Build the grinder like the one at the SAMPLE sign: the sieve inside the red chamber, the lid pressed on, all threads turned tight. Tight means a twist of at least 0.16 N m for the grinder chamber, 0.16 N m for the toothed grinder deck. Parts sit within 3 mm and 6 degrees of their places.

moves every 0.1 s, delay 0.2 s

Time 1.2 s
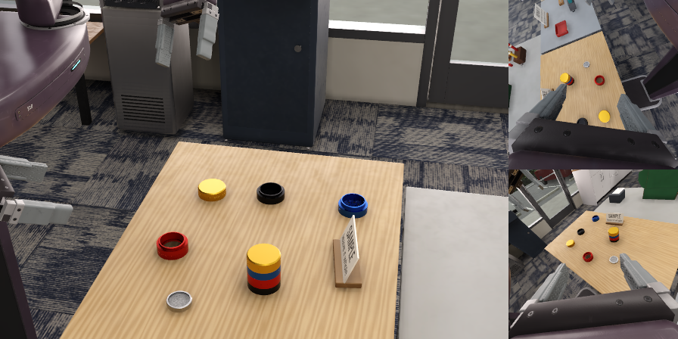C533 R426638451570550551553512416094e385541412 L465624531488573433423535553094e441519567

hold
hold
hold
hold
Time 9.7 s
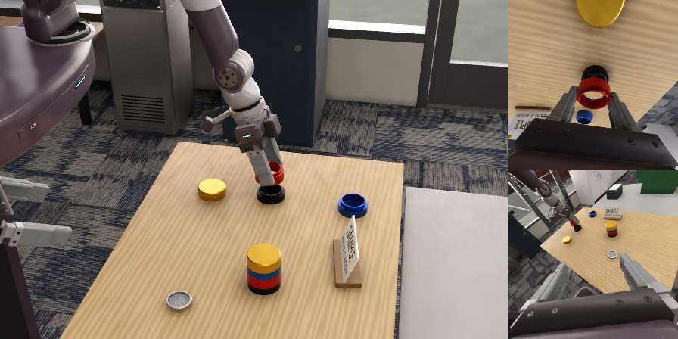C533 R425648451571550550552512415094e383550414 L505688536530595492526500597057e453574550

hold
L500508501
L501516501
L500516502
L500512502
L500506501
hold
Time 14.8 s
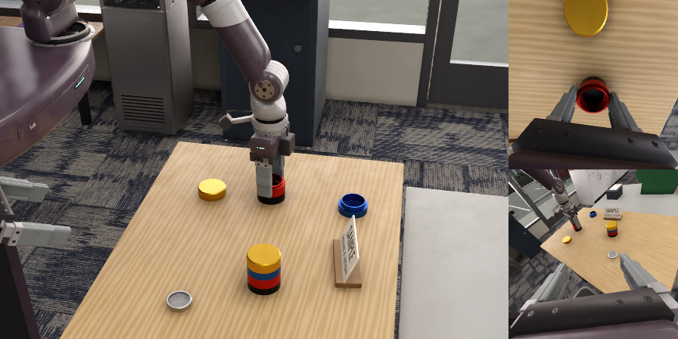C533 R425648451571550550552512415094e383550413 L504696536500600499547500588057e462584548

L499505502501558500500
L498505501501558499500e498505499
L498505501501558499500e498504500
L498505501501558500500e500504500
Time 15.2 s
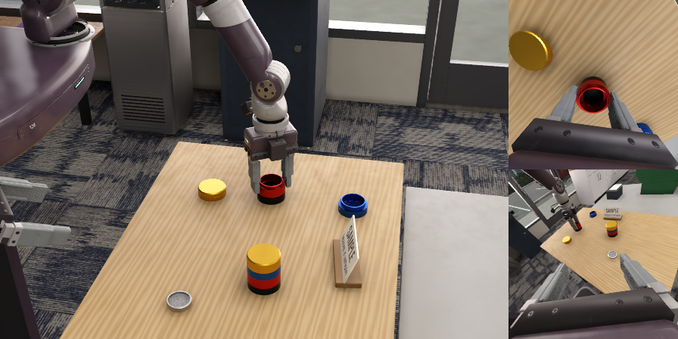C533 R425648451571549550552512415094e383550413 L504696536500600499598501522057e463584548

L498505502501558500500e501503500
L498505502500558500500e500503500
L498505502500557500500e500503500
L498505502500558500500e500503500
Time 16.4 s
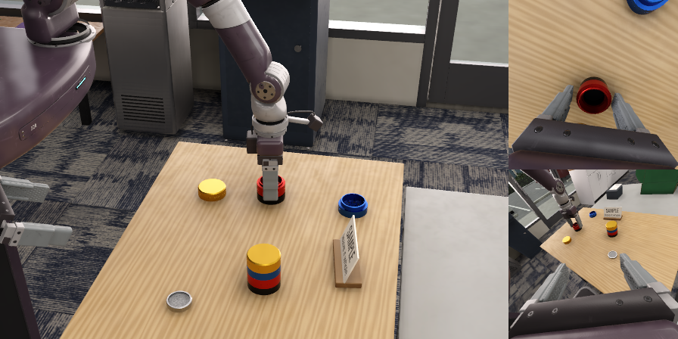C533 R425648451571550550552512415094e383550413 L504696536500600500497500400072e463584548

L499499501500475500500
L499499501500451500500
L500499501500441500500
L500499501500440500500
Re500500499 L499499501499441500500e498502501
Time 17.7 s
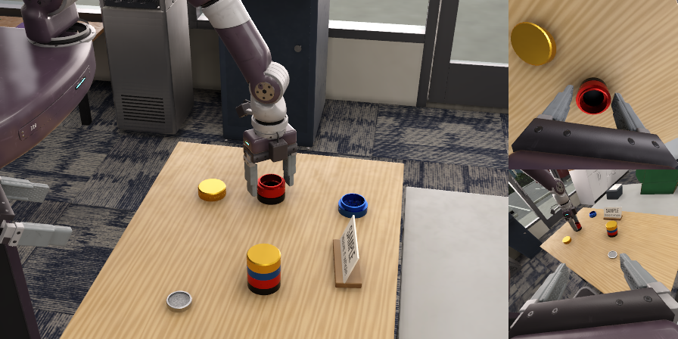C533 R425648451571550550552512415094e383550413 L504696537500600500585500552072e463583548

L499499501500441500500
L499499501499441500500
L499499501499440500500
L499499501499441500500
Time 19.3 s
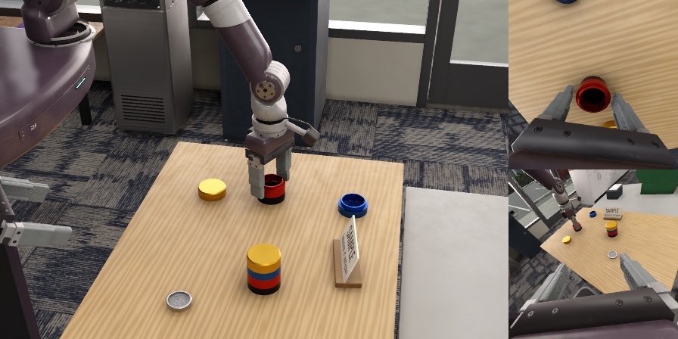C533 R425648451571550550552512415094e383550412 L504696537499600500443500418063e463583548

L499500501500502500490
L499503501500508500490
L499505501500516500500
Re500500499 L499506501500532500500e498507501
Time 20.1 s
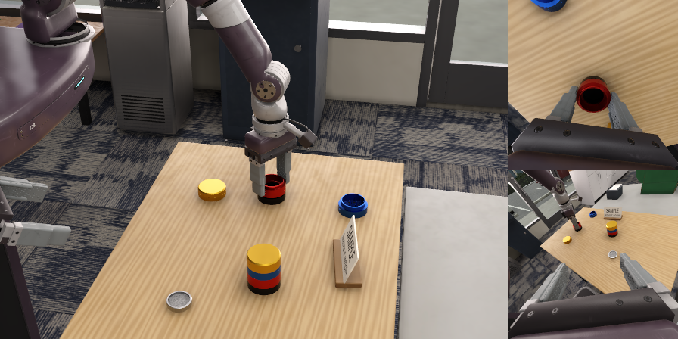C533 R425648451571549550552512415094e383550412 L504696537500600500418500442057e463584548

L498506501500558500500
L498506501500558500500
L497506501500558500500
Re500500499 L497506501500558500500e498505500
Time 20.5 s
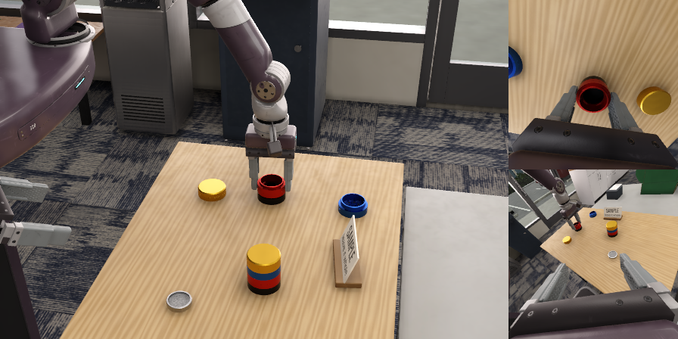C533 R425648451571550550552512415094e383550412 L504696537500600500403500523057e463584548

L497506501500558500500e497506500
L497506502501558500500
L497506502501558500500
L497506502501558501500
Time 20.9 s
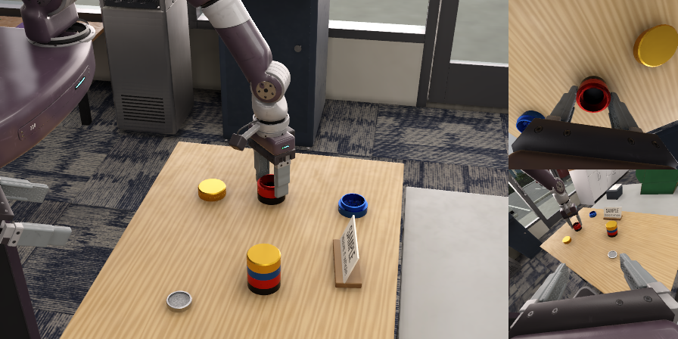C533 R425648451571550550552512415094e383550412 L504696536500600500455500589057e462584548

L496506502501557501500
L496506503501558500500
L497506503502558500500
L497506503502558500500
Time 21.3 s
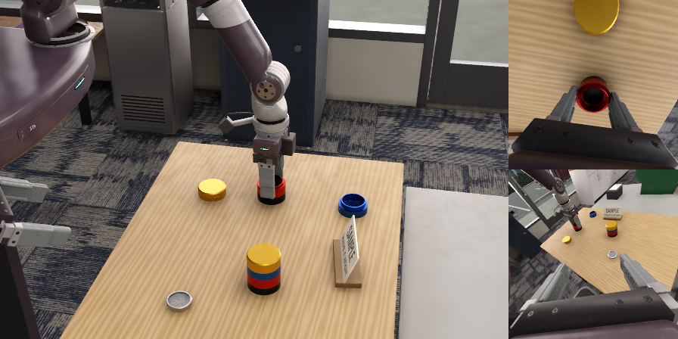C533 R425648451571550550552512415094e383550412 L504696536501600499538501593057e463584548

Re500500499 L497506503502558500500e498506499
L497506503502558500500
L497506503501558500500
L498506503501557500500
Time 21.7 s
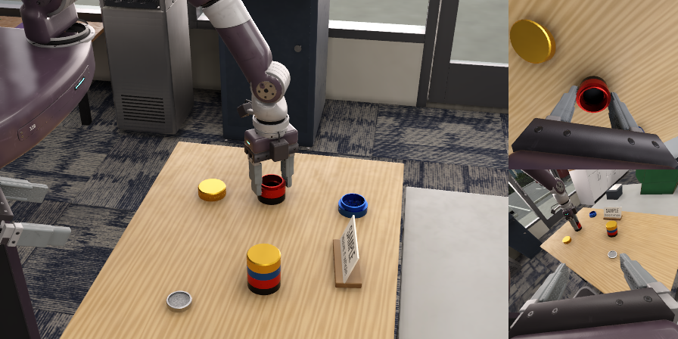C533 R425648451571550550552512415094e383550412 L504696536500600499595500532057e463584548

L498506503501558499500
L498506503501558499500
L498505503501558500500
L499505503500558500500
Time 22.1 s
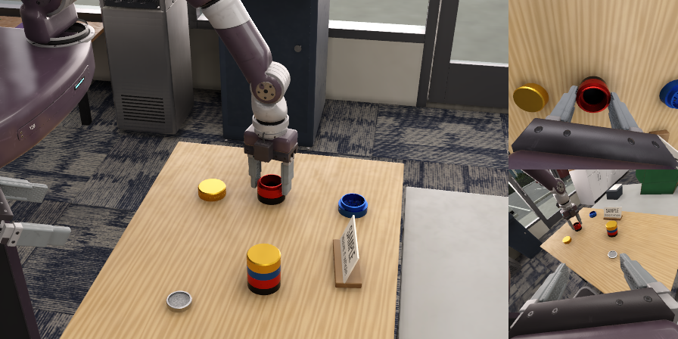C533 R425648451571549550552512415094e383550412 L504696536500600500586500449057e463584548

Re500500499 L499505503500555500500e498505501
L499504503501541500500
L499502502501524500515
L499502502501512500500
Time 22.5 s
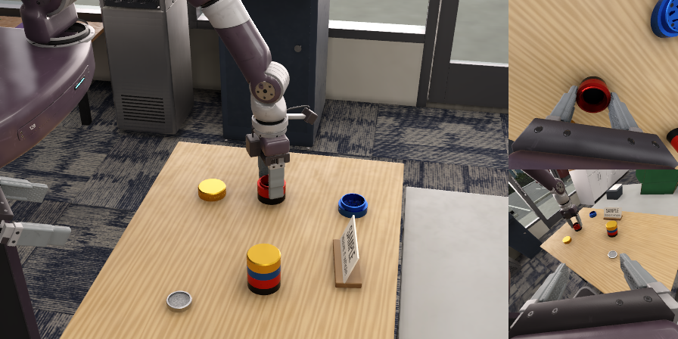C533 R425648451571549550552512415094e383550412 L504696536500600500519500402057e463584548

hold
hold
hold
hold
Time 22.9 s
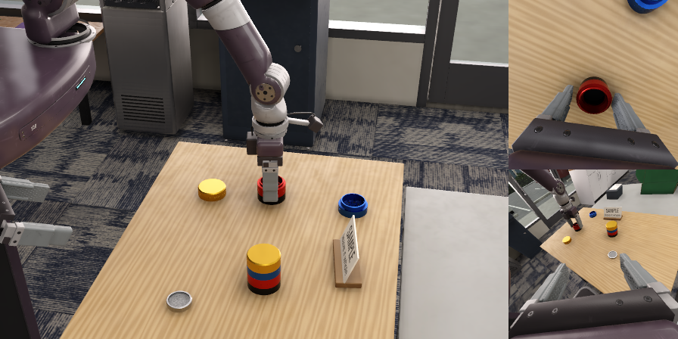C533 R425648451571550550552512415094e383550412 L504697537500600500496500400072e462585548

L499499501499475500500
L499499501499450500500
L500499501500441500500
L499499501500441500500
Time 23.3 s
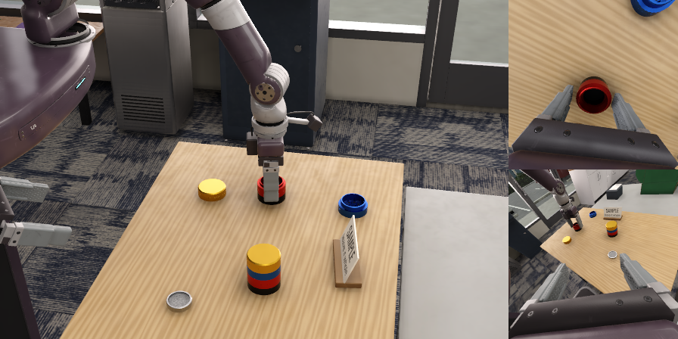C533 R425648451571550550552512415094e383550412 L504697536500600500511500401072e462584548

L499499501499441500500
L499499501499441500500
L499499501500440500500
L500499501500440500500e499501500
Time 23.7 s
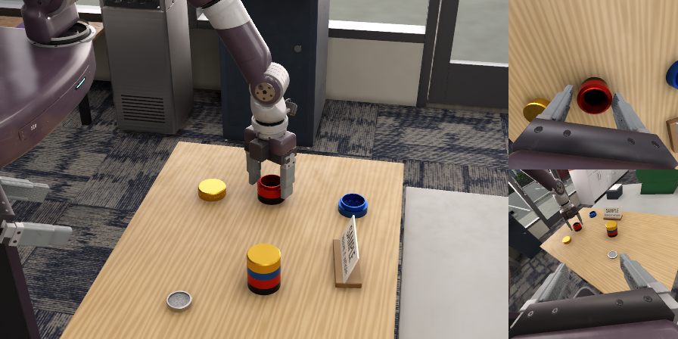C533 R425648451571550550552512415094e383550412 L504697536500600500584500446072e463584548

L499500501499441500500
L499499501499441500500
L499499501499441500500
L499499501500441501500
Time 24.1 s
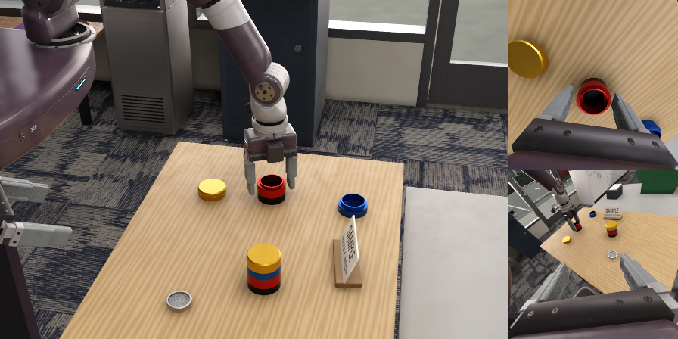C533 R425648451571550550552512415094e383550412 L504697537500600500595500532072e463584548

Re500500499 L499499501500441501500e498503500
L499499501499440500500
L500499501499440499500
L499500501499441500500
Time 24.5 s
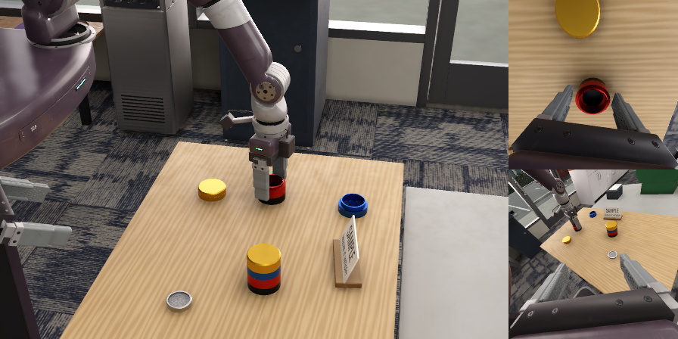C533 R425648451571550550552512415094e383550412 L504696537499600501535500594072e463584548

L499500500499441500500
L499499501500441500500
L499499501500441500500
L500499501499441500500
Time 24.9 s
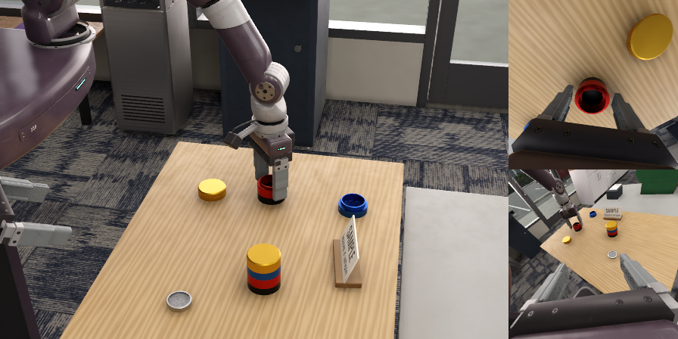C533 R425648451571550550552512415094e383550412 L504697536500600500439500579072e463584548

L500499501499440500500
Re500500499 L499499501499440500500e498502501
L499499501500440500500
L499499501500440500500
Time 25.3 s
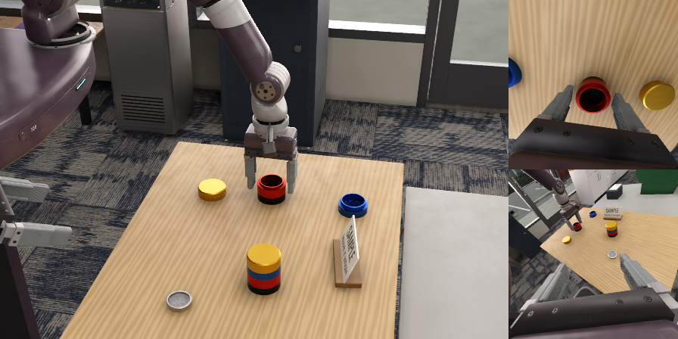C533 R425648451571550550552512415094e383550412 L504696537500600500401500513072e463584548

L499499501499441500500
L500499501499445499460
L500499500500465500460
L499499500500488500460
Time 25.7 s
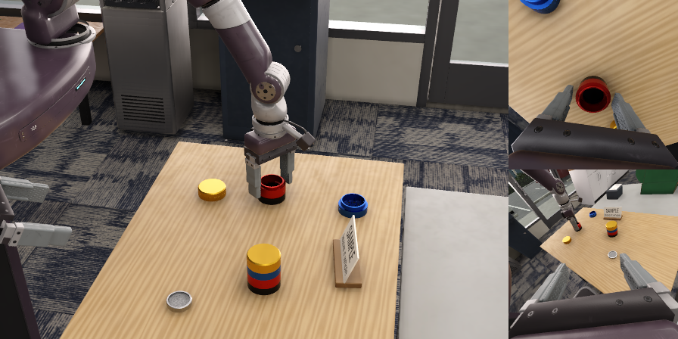C533 R425648451571550550552512415094e383550411 L504696537500600500428500431072e463584548

L499499501500498500490
L499500501500502500490
L499502501500508500490
L499505501500516500500
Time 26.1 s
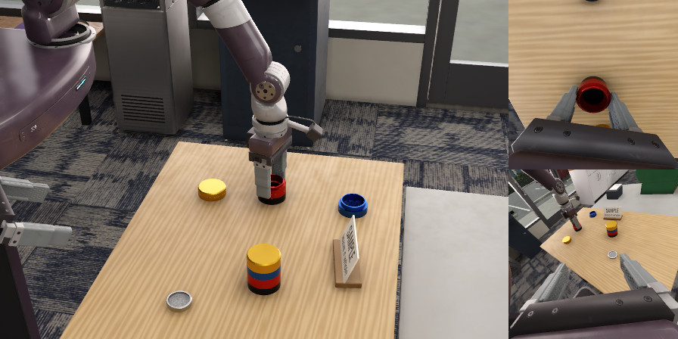C533 R425648451571550550552512415094e383550411 L504696536500600500453500412057e463584548

L499505501500532500500
L499506501500549500500
Re500500499 L498506501501556500500e498506500
L498506501501558500500
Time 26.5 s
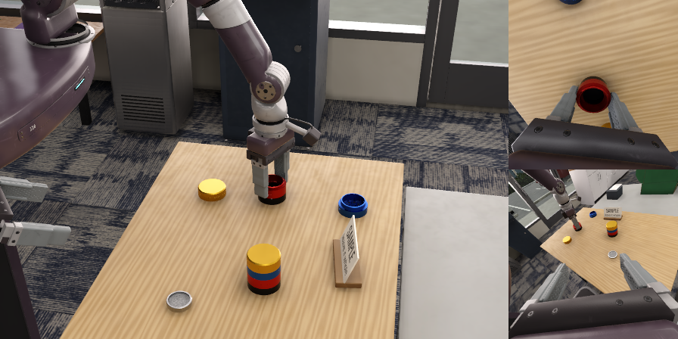C533 R425648451571549550552512415094e383550411 L504696536500600500432500427057e463584548

L498506501501558500500
L498506501501558500500
L497506501501558499500
L497506501500558499500
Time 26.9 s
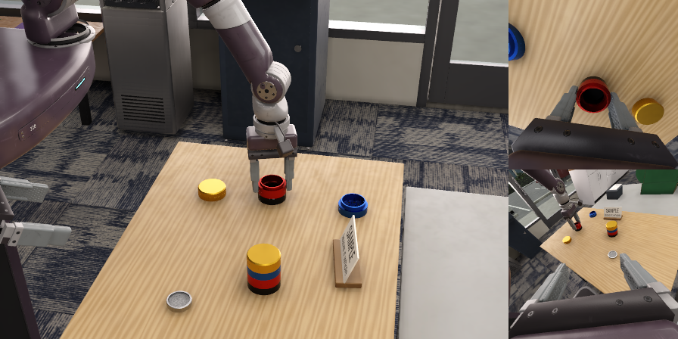C533 R425648451571550550552512415094e383551411 L504696536500600500400500503057e463584548

L497506502500558500500
L497506502501558500500
Re500500499 L497506502501558500500e498506500
L497506503500557500500e498506501
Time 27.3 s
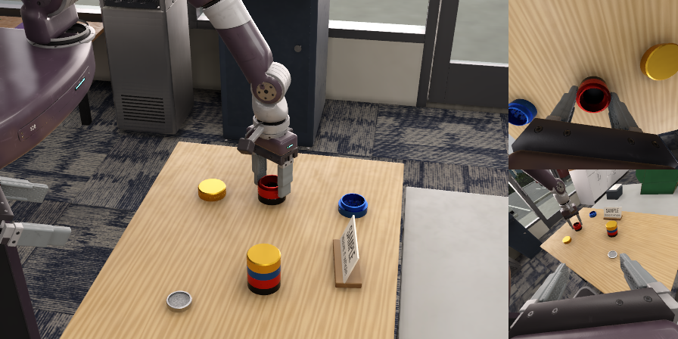C533 R425648451571550550552512415094e383551411 L505696536500600500437500578057e463584548

L496506503500558501500e500504501
L497506503501558501500e501503500
L497506503501558500500e500504500
L497506503501558500500e499504500
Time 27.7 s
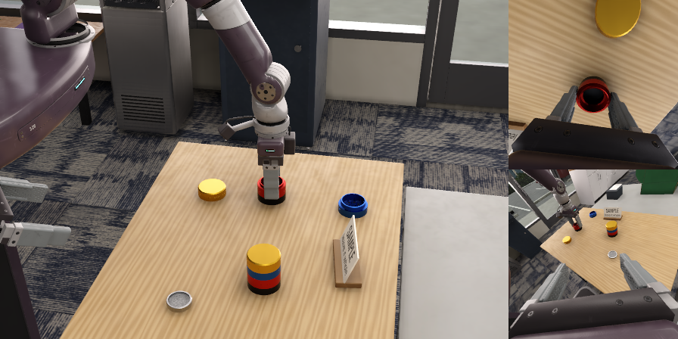C533 R425648451571549550552512415094e383551411 L505696536501600500517500599057e463585548

L497506504501558500500
L497506504502558500500
L498506503502557500500
L498506503502558500500
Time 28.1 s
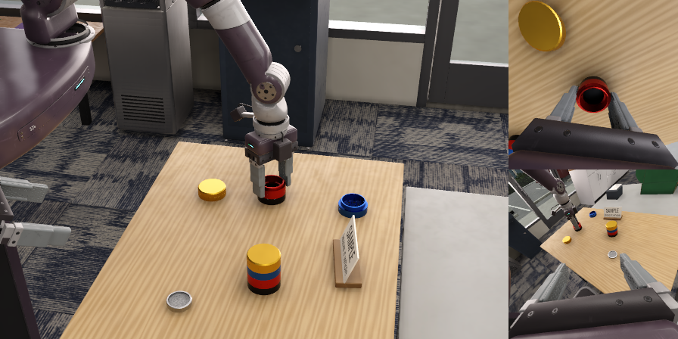C533 R425648451571550550552512415094e383551411 L504696536500600499586500551057e463585548

L498506503501558499500
L499506503501558499500
L499506503501558499500
L499506503500558499500e498504500
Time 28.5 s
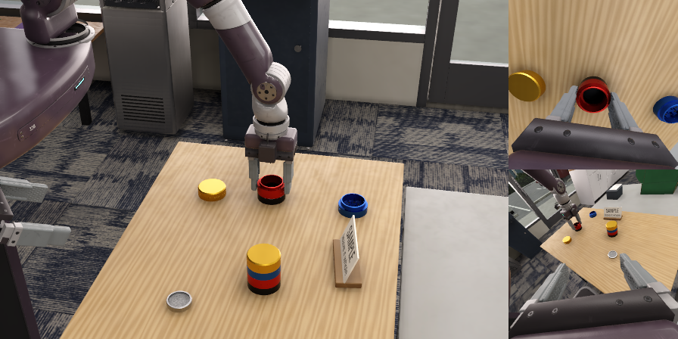C533 R425648451571549550552512415094e383551411 L504696536499600500595500468057e463584548

L499506502500558499500e498505500
L499505502500555499500e499504500
L500504502500541499500e500502500
L500503502500524500515e500501501
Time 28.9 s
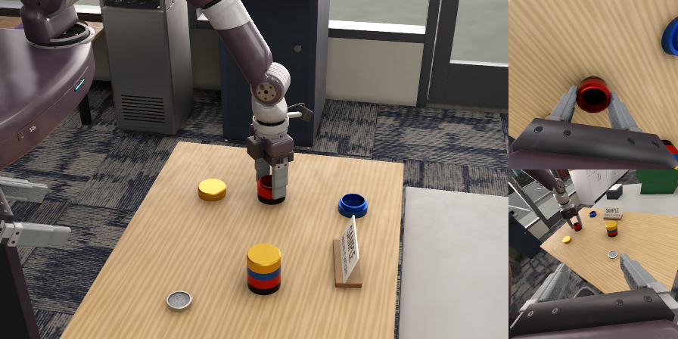C533 R425648451571549550552512415094e383551411 L504697536500600500538500407057e463585548

L500502502500511500500
hold
L499499501500501499500
hold
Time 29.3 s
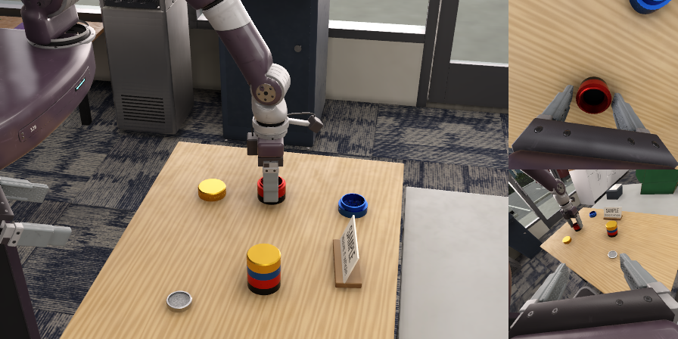C533 R425648451571550550552512415094e383551411 L504697537499600500497500400072e463585548

hold
hold
hold
L500488501
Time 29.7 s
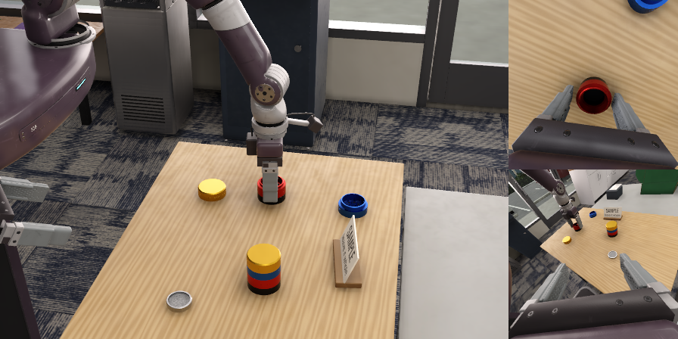C533 R425647451571550550552512415094e383550411 L504697537500600500496500400072e463585548

L498477499500500500493
L493475489500497500500
L487480478499494500481
L481485467499491500500
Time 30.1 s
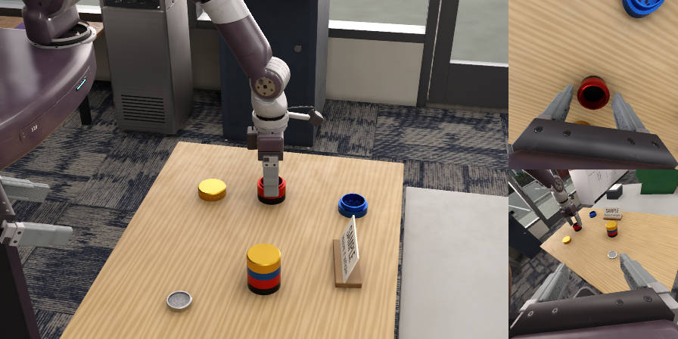C533 R425648451571550550552512415094e383550411 L504692536500600500496500400070e462581548

L477489459500489501486
L476492456500489501500
L476495456499489501489
L475498456499490500500
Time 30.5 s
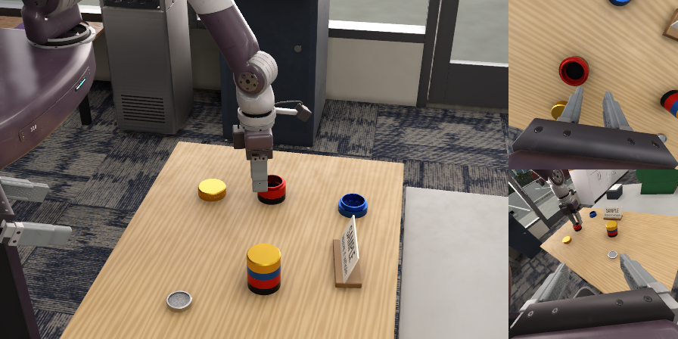C533 R425648451571550550552512415094e383550411 L496685520500600501511501401037e455574538

Re500500499 L474500455499491500487e484505476
L475502455499491501500
L476504456499490501487
L475506456499489500500
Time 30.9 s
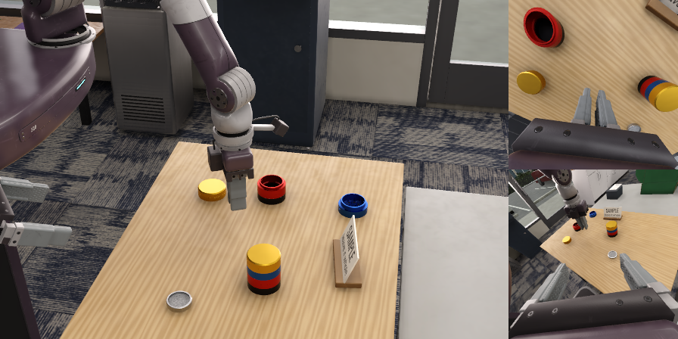C533 R425648451571550550552512415094e383550411 L487684503501600501524500403013e450574530

L475508456499489500500
L476510456499488501500
L476511457499488501500
L477512459499488500500
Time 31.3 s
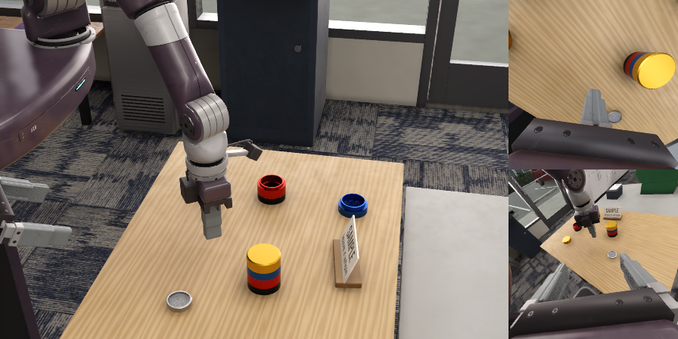C533 R425648451571550550552512415094e383550411 L475687481500600501541501409000e443580515

L479513461499489500500
L482512469499491500500
L487508479499493500500
L493504490
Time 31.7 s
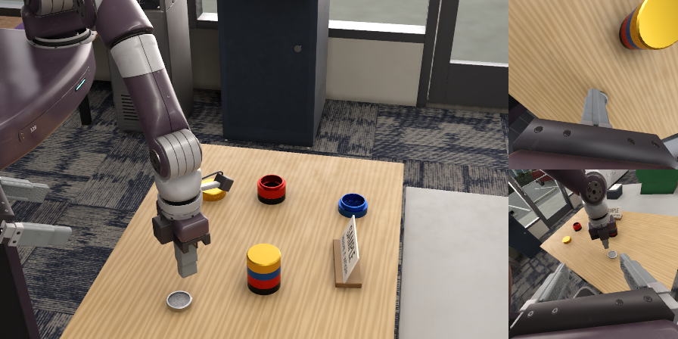C533 R425648451571550550552512415094e383550411 L467692465500600501554501416000e439587508

L498501498
hold
hold
L501506501499499500500
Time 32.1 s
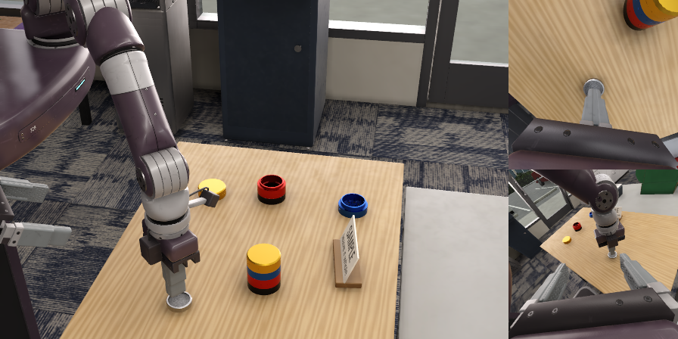C533 R425648451571550550552512415094e383550411 L464695459500600501559501419000e438591504

L502513502
L502513502
L500510502500500500510
L499505502
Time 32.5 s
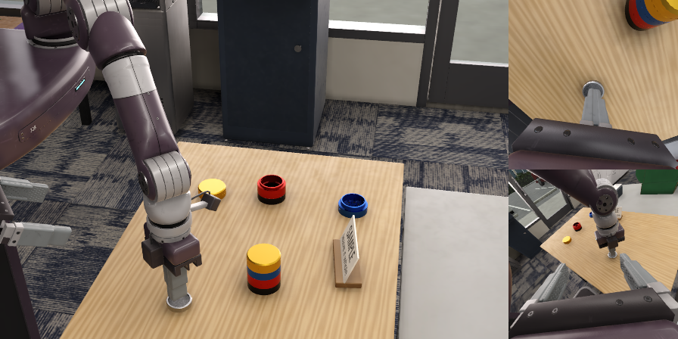C533 R425648451571550550552512415094e383550411 L464698460500600500560500420000e438593504

hold
hold
hold
hold
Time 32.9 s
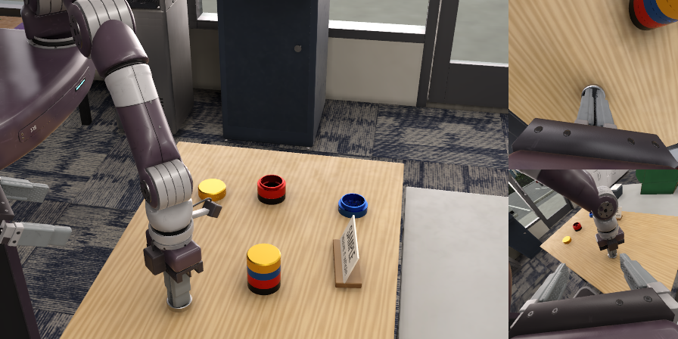C533 R425648451571550550552512415094e383550411 L464700460500600500560500420007e438596504

L503490506500495500506
L508480514500489500500
L515476527500479500500
L521478538500469500500e510475523
Re500500502 L524480543500463500500e511478526
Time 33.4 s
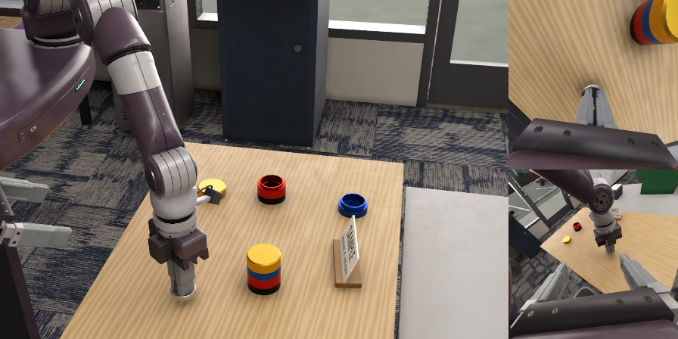C533 R425648451571550550552512415094e383550411 L467695464500600500569500428008e439591506

L526482545500460500500
L526485546500460501500
L527486547501461501500
L527489548501462500500
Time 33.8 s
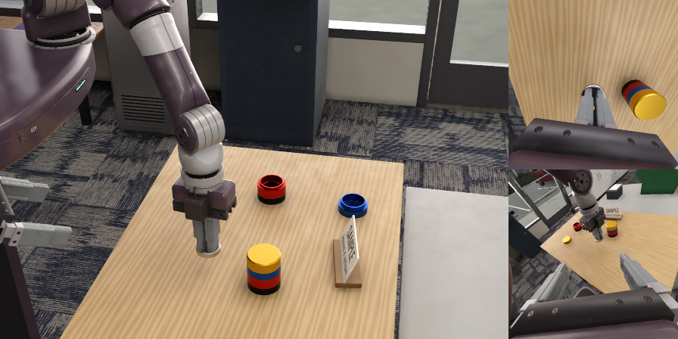C533 R425648451571550550552512415094e383551411 L477687482500600499597500475008e444581517

L527491547501462500500
L526494548501461500500
L527495548501460500500
L527498548501460500500
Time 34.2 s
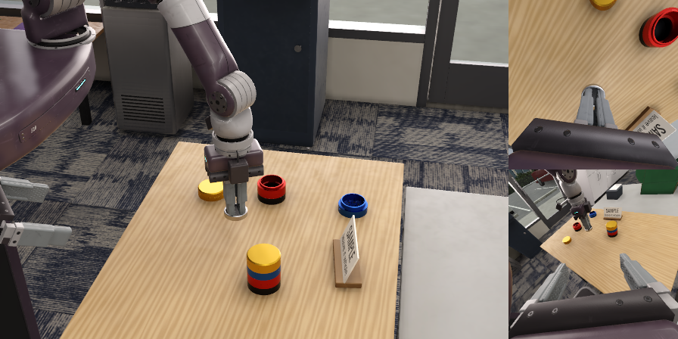C533 R425648451571550550552512415094e383550411 L489683502500600499595500531009e450575528

L528499548500460500500
L527502547500462500500
L525503544501464500500
L519504536501471499500
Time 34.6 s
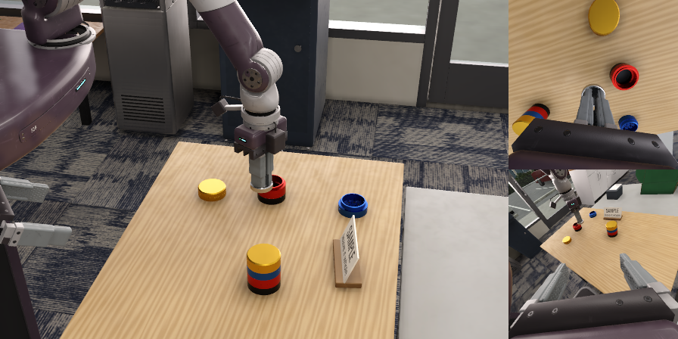C533 R425648451571550550552512415094e383550411 L501683522499600499561501579009e457574539

L514503526501479499500
L507501514501489499500
hold
L500499501
